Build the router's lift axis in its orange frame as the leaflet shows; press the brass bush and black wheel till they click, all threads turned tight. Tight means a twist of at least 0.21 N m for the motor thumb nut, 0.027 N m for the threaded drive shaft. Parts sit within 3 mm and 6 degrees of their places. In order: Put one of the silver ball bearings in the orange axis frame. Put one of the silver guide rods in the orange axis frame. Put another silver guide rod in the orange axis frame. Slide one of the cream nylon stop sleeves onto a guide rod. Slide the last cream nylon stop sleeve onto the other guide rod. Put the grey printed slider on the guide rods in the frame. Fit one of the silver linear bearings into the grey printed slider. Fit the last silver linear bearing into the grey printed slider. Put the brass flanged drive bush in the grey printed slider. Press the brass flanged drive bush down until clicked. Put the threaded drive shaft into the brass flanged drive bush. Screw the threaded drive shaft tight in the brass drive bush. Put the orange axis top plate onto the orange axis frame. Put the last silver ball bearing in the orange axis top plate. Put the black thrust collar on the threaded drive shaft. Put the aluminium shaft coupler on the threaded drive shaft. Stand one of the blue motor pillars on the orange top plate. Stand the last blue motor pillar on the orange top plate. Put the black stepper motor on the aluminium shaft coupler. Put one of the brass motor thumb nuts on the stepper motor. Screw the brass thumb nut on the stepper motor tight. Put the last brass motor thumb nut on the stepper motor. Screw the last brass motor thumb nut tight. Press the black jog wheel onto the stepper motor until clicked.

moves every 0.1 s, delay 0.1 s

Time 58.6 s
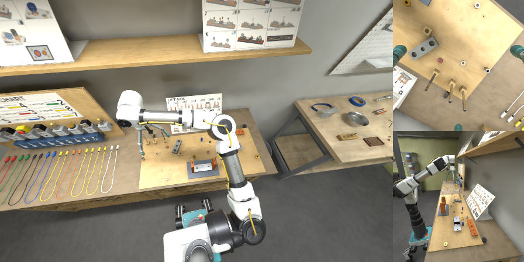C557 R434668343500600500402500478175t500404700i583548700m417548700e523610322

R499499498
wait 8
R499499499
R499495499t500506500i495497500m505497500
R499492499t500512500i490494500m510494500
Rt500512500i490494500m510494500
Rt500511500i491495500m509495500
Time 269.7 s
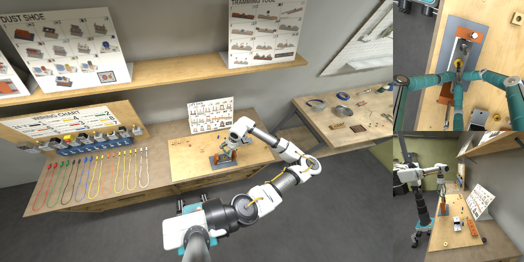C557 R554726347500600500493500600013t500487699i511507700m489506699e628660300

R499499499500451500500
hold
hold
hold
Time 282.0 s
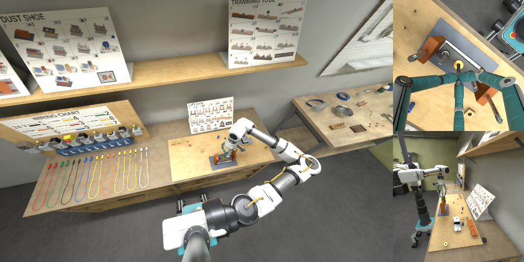C557 R553729347500600500405500469003t500492699i507503699m493505699e628660300

R499498498500510500500m508489495
R499499499500509500500m509488495
R499499499500509500500
R499498499500508500500t500508497i488500496m509487495
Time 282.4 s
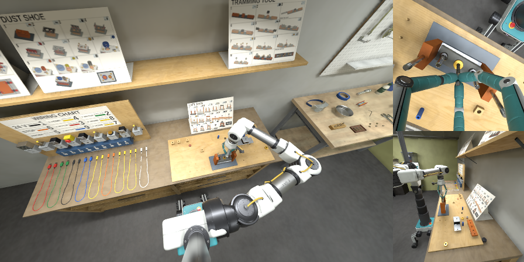C557 R553729347500600500401500483003t500492699i506502699m493505699e628660300

R499498499500508500500
R499498499500508500500
R499499499500500500500i487500496m510486494
hold
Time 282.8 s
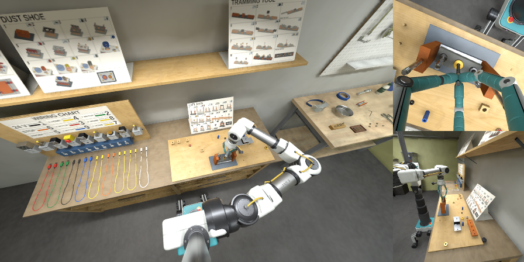C557 R553729347500600500400500493003t500492699i506502699m493505699e628660300

hold
hold
Ri488501496m509486494
Rt500507497i490500497m509489495
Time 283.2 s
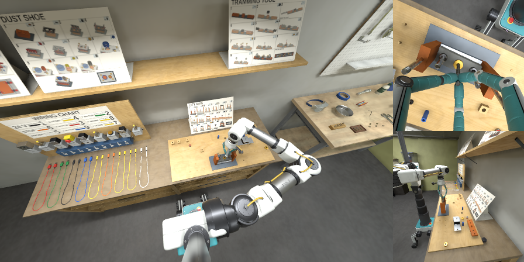C557 R553729347500600500400500490004t500491699i507502699m492506699e628660300

Rt500503499i496500499m503495498
Rt500499500i501500500m499500500
Rt500499500i501501500m499500500
Rt500498500i501501500m499500500
Rt500498500i502502500m498501500
Rt500497500i503502500m497501500
hold
Ri502502500m499500500
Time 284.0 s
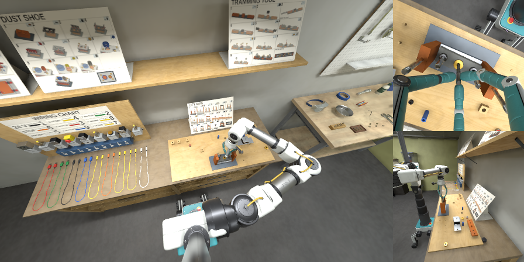C557 R553729347500600500400500490011t500488699i510504699m489507699e628660300

Rt500499500i502502500
Rt500499500m499500500
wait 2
Rt500497500i502502500m498501500
R499498498
R499497498
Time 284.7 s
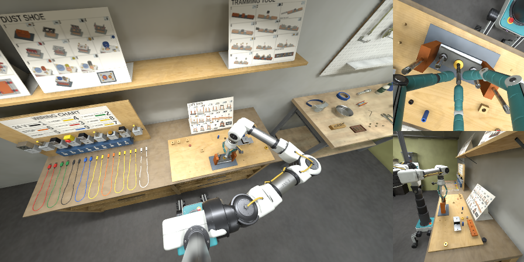C557 R553729347500600500400500490018t500485699i513507699m487508699e628660300

R498489498
R496479498500499500500
R491474498500490500500
R487475497500478500500
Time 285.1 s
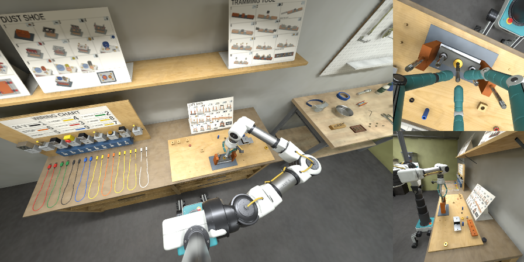C557 R553725347500600500401500489020t500484699i514508699m486508699e628660300

R484482497500466500500
R484489497501458500500
R485498497501457500500
R485506496501461500500
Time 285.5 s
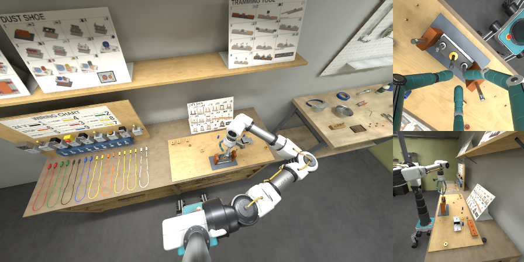C557 R548720346500600500412500452020t500484699i514508699m486508699e626659304

R486520496500472500500
R488533497
R491536497e501507499
R495530498
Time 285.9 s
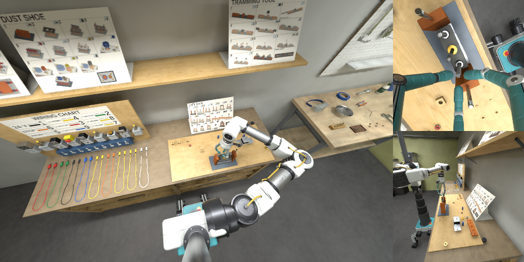C557 R544727346500600500430500428020t500484699i514508699m486508699e624661307

R498518498501500500500
R499508498
hold
hold
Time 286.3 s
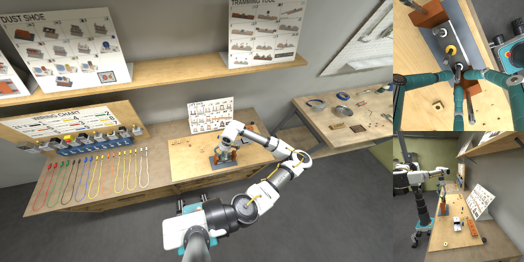C557 R544734345500600500431500428020t500484699i514508699m486508699e624663307

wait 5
R499499498t500503500i497498500m504498500
R499499497m504497500
Rt500503500i497498500m504497500
R499499497t500503500i497498500m503498500
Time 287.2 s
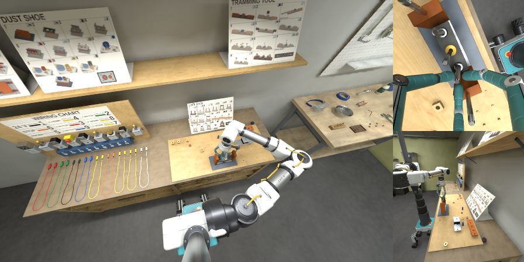C557 R544734345500600500431500428013t500486699i511507699m489506699e624663307

Rt500499500i499500500m501500499
Rt500504499i495497498m506496498
R499499498i495497498m506496498
Rt500503499i497498499
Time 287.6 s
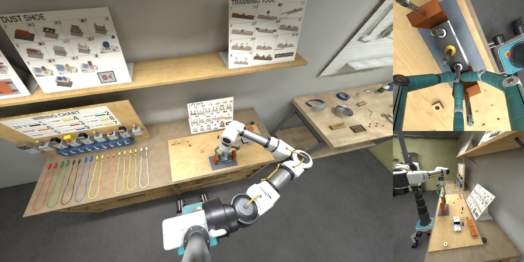C557 R544734345500600501431500428007t500488699i508505698m492505699e624663307

hold
Rm503498499
Rt500504499i497498499m504497498
hold
Rt500502499i499499499m502498499
R499498499t500499500i501500500m500500501
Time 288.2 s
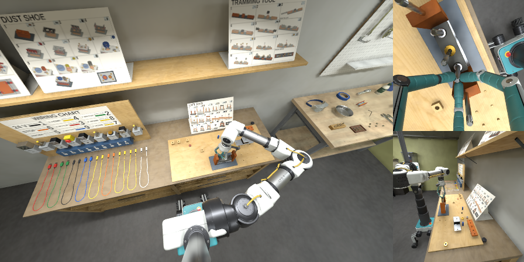C557 R544734345500600500431500428008t500488699i508504698m492505699e624663307

Ri501501500m499500500
Rt500498500i502501500m499501500
Rt500498500i502501500m498501499
Rt500498500i502501500m498501500
Ri503502500m496502500
Ri503502501m496502501
R499493498i503502501
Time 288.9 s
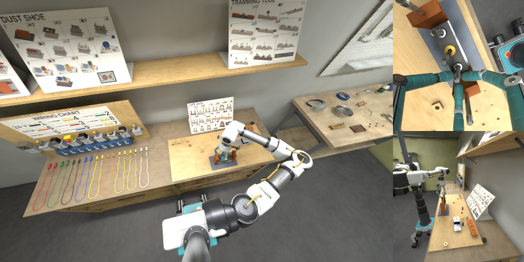C557 R544734345500600500431500428014t500485699i511506698m489506699e624663307

R499484498t500499501
R501470499
R505456500m499500500
R516454502500502500500
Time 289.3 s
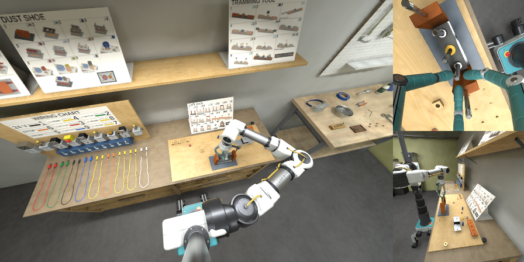C557 R544730345500600501431500428019t500484700i514508699m487508700e624662307

R531462505500507499500
R542484506499510499500
R545509507500511500500
R537530505500509500500
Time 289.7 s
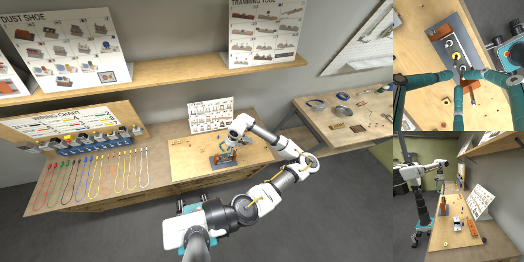C557 R553717347500600501427500432019t500484700i514508699m486508700e628659302

R525540503
R514538502
R506530501500501499500
R501519499
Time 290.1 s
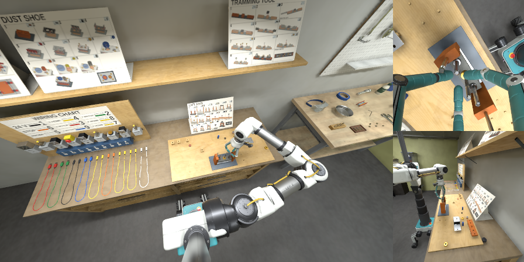C557 R562729349500600500421500438019t500484700i514508699m486508700e631660293

hold
R499503498
hold
hold
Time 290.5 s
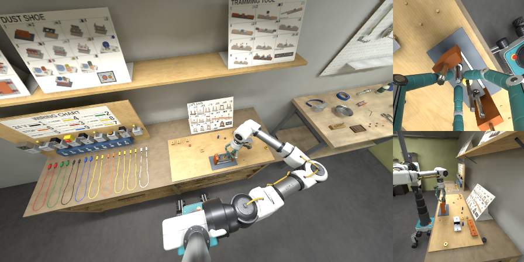C557 R563734349500600500421500438019t500484700i514508699m486508700e632661293

hold
Rt500503500i499499501m503499500
R498498500t500505500i497498501m505497500
Rt500505500i496498500
Rt500503499i496498499m503498499
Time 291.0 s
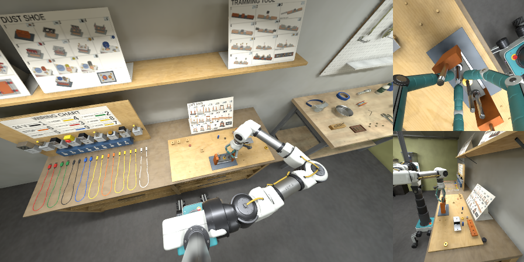C557 R563734349500600500421500438015t500487700i513507700m488507700e632661293

R499499500t500507498i491495497m508496497
Rt500502499i498499499m502499499
Rt500505499i494496498m507496498
Rt500506498i492495497m508495497
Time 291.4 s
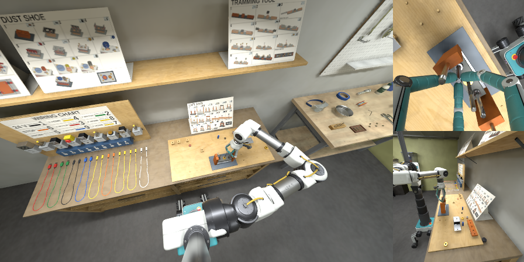C557 R563734349500600500421500438007t500491699i509505699m492505699e632661293

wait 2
Rt500503499i496498498m504498498
Rt500499500i501500500m500500501
R499498499m499500500
Rt500498500i501501500m499501500
Rt500498500i502501500m498501499
Rt500497500i502502500m498501500
Rt500496500i503502500m496502500
hold
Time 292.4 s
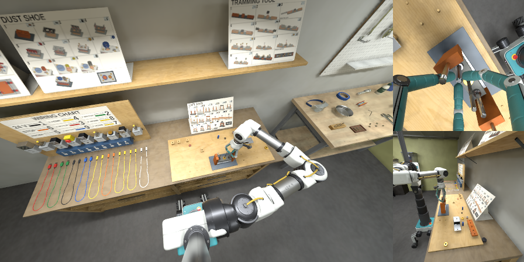C557 R563734349500600500421500438013t500487699i512507699m489506699e632661293

Rt500498500m497502500
Ri501500500
R498493498
R498484498
R494471497
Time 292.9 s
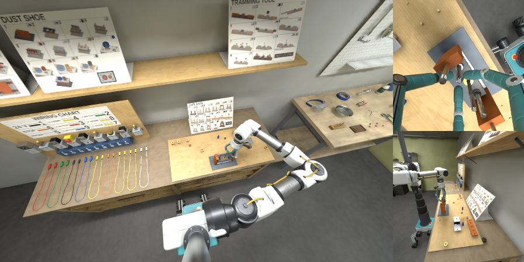C557 R563733349500600500421500438019t500484699i514508699m486508699e632661293

R487458496500499500500
R474454494500495500500
R459459491500489500500e486493530
R453480490500487500500
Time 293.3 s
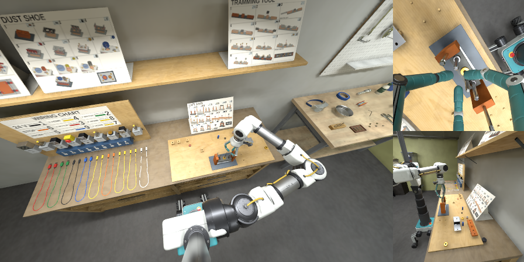C557 R559722348500600500422500437019t500484699i514508699m486508699e630659296

R458508491500490500500
R469531492
R482542494
R491539496500499500500
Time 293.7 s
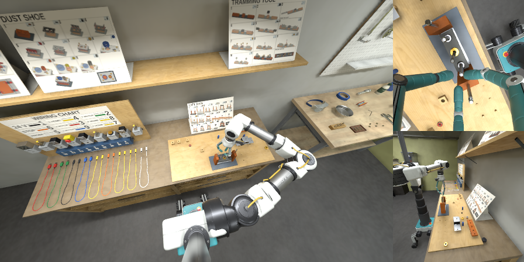C557 R546721346500600500430500428019t500484699i514508699m486508699e625659306

R496531498
R498520498
hold
hold
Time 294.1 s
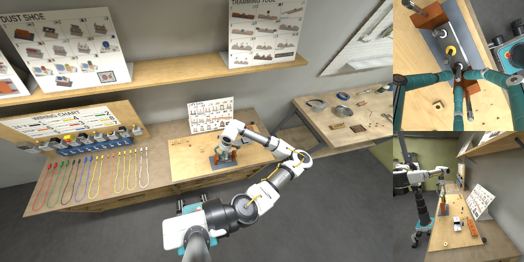C557 R544733345500600500431500428019t500484699i514508699m486508699e624663307

hold
R499499499
hold
Rt500502500i498499500m502499500
Rt500504500i496498500m504498500
R498499499
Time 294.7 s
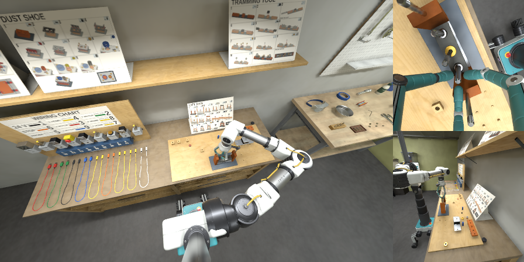C557 R544734345500600500431500428019t500485699i514508699m486508699e624663307

R498499498t500504500i497498500m504498500
R498499498t500502499i496498499m503498499
Rt500506498i492495497m508495497
Rt500500501i499500500m501500500
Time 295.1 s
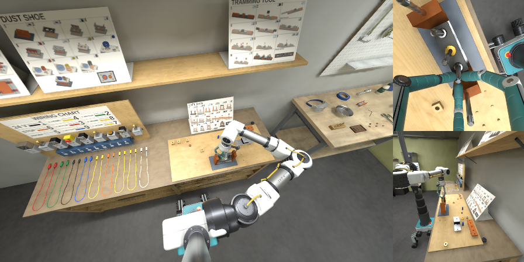C557 R544734345500600500431500428009t500489699i509505699m491506699e624663307

Rt500504499i495497498m505497498
Rt500506498i493496497m507496497
Rm508495497
Ri493496497
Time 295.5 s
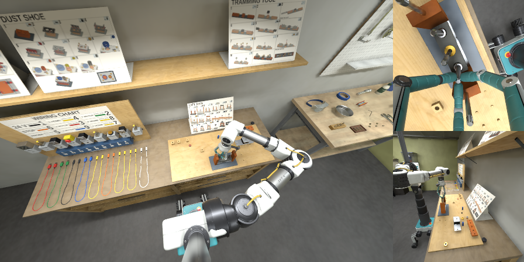C557 R544734345500600500431500428006t500491699i508505699m492505699e624663307

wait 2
R498498499t500503499i496498499m504498499
Rt500501500i500500501m501500500
Rt500499500i501500500m499500500
R499498499t500498500i501501500m498500500
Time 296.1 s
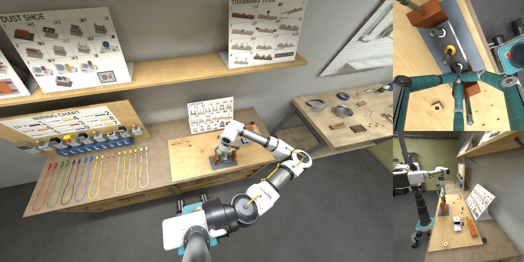C557 R543734345500600500431500428008t500490699i509505699m491506699e623663308

Rt500497499i502501499m498501499
Rt500497500i502501500m498502500
Rt500492500i508504500m493505500
Rt500486501i512507501m488507501
Rt500483501i515509501m484508501
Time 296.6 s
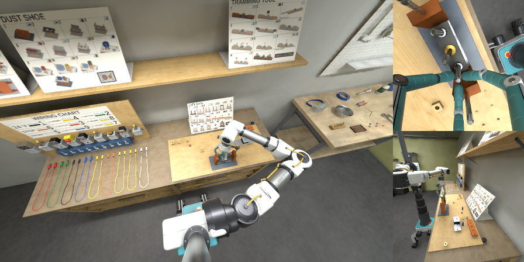C557 R543733345500600500431500428017t500485699i513507699m487508699e623663308

Rt500483500i516509500m484509500
Rt500483500i516509500m477513501
Rt500483500i515509499m472517500
Rt500488500i511507500m475515500
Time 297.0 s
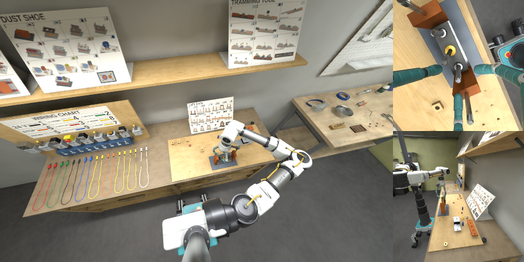C557 R543733345500600500431500428061t500462699i533519700m470517698e623663308

Rt500494500m482511499
R499499498m502499500
Rm509495501
Rm510494501
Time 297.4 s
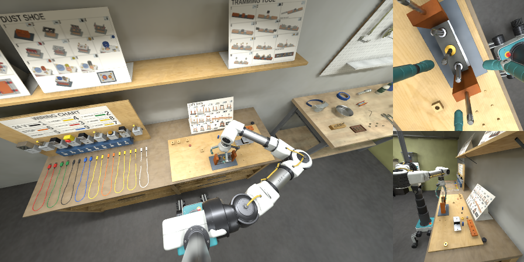C557 R543733345500600500431500428096t500450699i543525700m446531698e623663308

hold
R499494499
R499486499
R499474499
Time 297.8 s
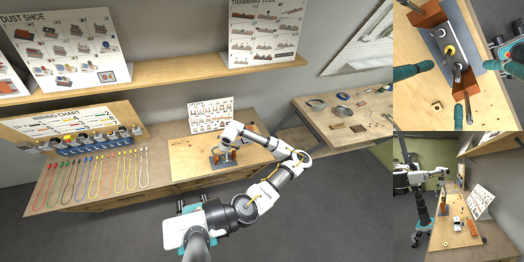C557 R543733345500600500431500428088t500450699i543525700m456525699e623663308

R499461499
R499455498
R499455498
R499462499
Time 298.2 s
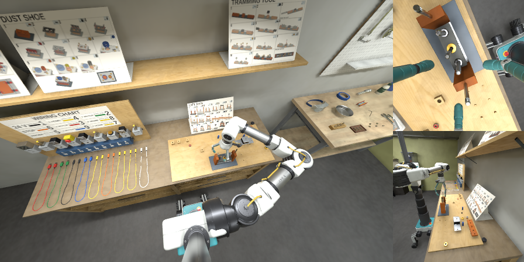C557 R543723345500600501431500428088t500450699i543525700m456525699e623660308

R499471499
R499481499
hold
R499495498
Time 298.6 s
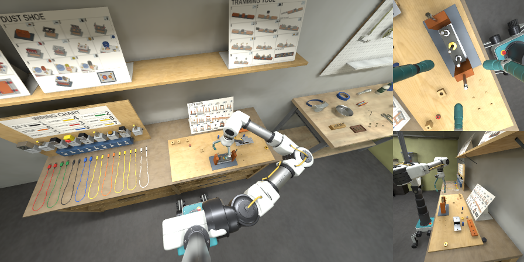C557 R544712345500600500431500428088t500450699i543525700m456525699e622658310

hold
hold
hold
B500497500
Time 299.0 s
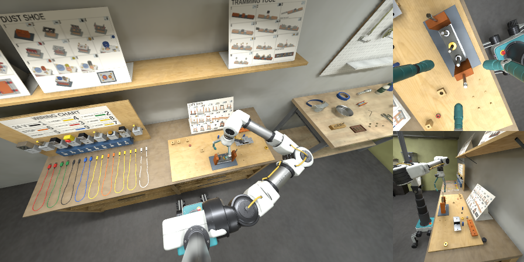C557 R544711345500600500431500428088t500450699i543525700m456525699e622658310

B500488500
B501475500
B501462500
B501453501
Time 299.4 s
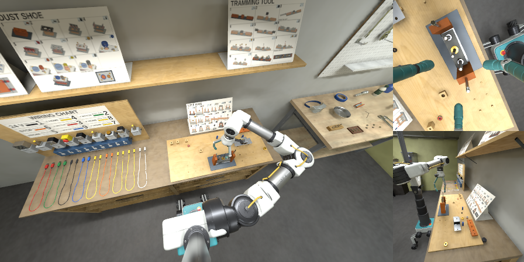C557 R547711345501600501431501428088t500450699i543525700m456525699e626658310

B501447501
B501445500
B501446500
B501451501
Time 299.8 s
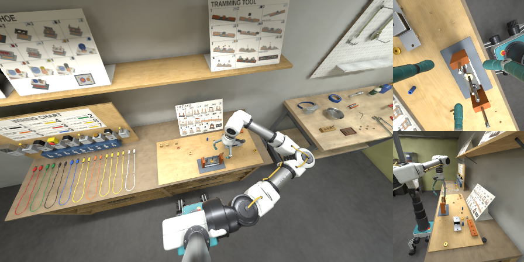C557 R545711345500600500431500428088t500450699i543525700m456525699e621658308

B501459501
B500469500
B500480500
hold
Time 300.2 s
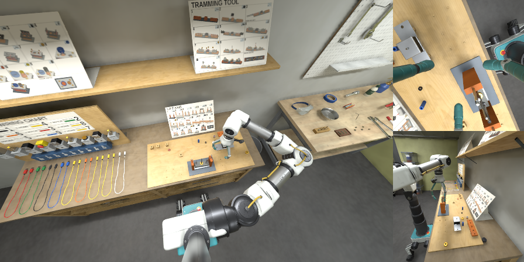C557 R541711344500600500431500428088t500450699i543525700m456525699e617658309

hold
hold
hold
hold
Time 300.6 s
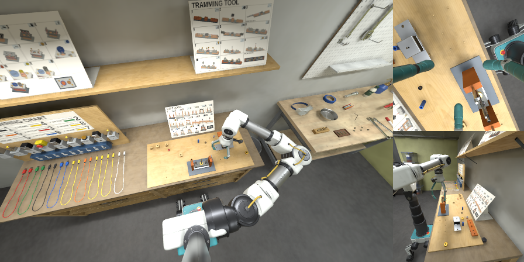C557 R542711344501600500431501428088t500450699i543525700m456525699e620658311

hold
hold
hold
hold
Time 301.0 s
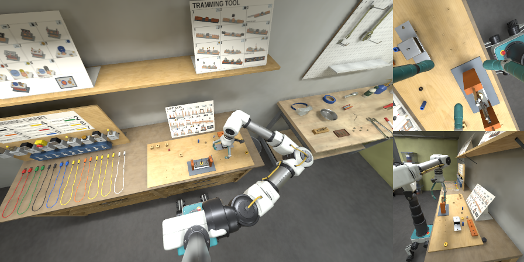C557 R544711345500600500431500428088t500450699i543525700m456525699e622658310

hold
R502504507500496500500
R506511517500492500500
R512520533500485500500
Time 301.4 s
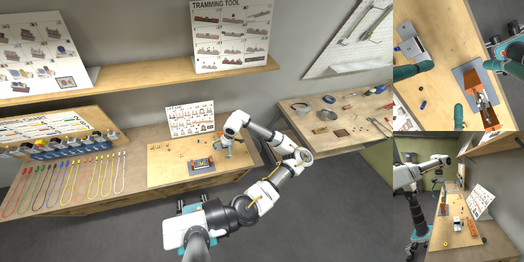C557 R544712346500600500432500426088t500450699i543525700m456525699e622658310

R517528545500480500500
R520533554500476500500
R522537559501474500500
R523538561501473500500
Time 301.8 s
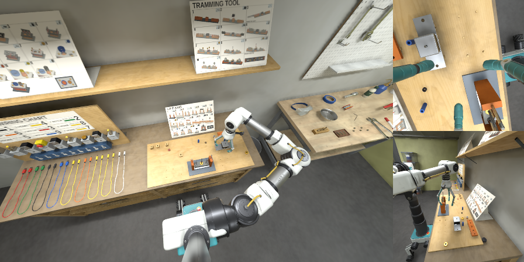C557 R550721361500600499451499413088t500450699i543525700m456525699e621661311

R523538561502473500500
R523538561502473500500
R523538562502473500500
R523538561501473499500e478510523
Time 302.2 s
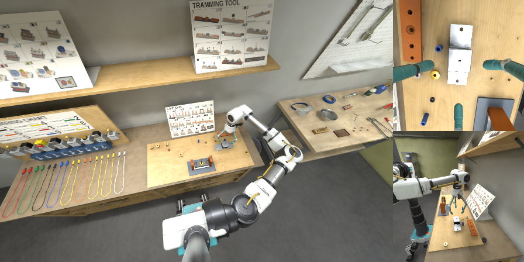C557 R557735382499600499480499402088t500450699i543525700m456525699e617665315

R522536559502474499500
R519532553502477499500
R516527544502480500500
R512520533502485500500
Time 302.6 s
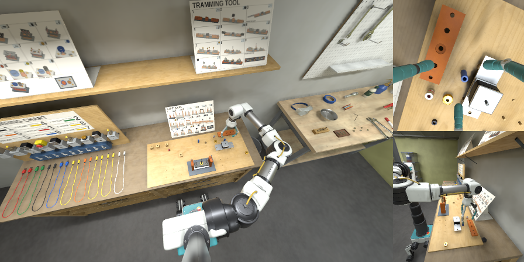C557 R565747402500600499509499400088t500450699i543525700m456525699e609668323

R508513522502490500500
R504506512502494500500
hold
R499499500
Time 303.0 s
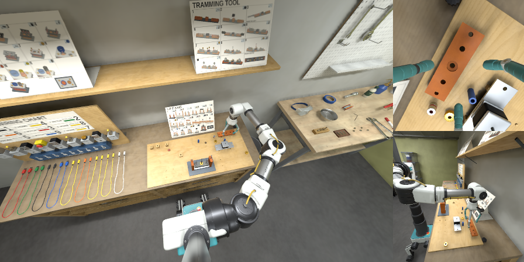C557 R568752409499600500521500402088t500450699i543525700m456525699e604671327

hold
hold
R498507499500501499500
R498517499
R498526499
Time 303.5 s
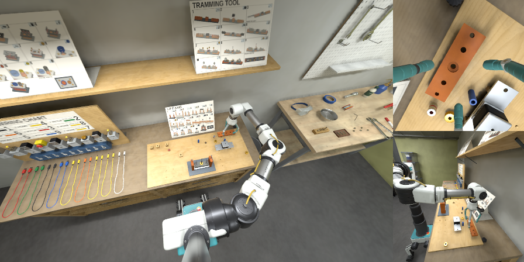C557 R568752410500600500521500402088t500450699i543525700m456525699e604671327

R499528499
R499525499
R499519499
R499511498
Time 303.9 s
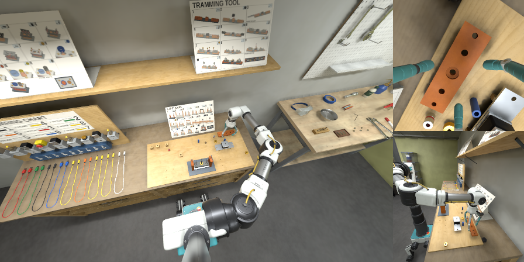C557 R568762410500600500521500402088t500450699i543525700m456525699e602675328

hold
hold
hold
R499499499
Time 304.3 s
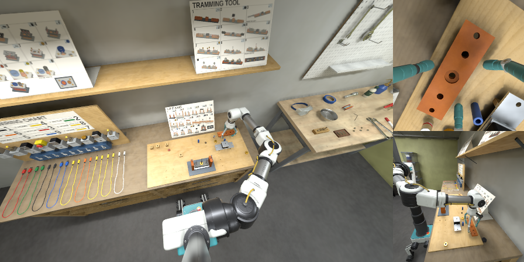C557 R568765410500600500521500402088t500450699i543525700m456525699e602676328

hold
Rt500506500i495497500m505497500
Rt500511500i490494500m510494500
Rt500512500i490494500m510494500
Rt500512500i490494500m510494500
Rt500503499i496498499m504498499
